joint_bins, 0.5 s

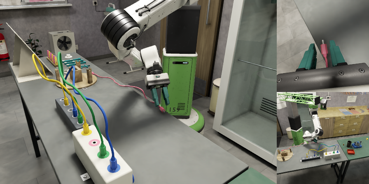R joints 46 73 143 124 -62 -102 -25, 430 -120 857, 67 22 -71, 29 -96 -2, 34. Torso joints 510. Base. Camera 1255 -166 1300, -90 -6 -43, -6 100 0

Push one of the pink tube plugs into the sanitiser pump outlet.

132 124 133 119 131 133 130 1 127 128 128 128
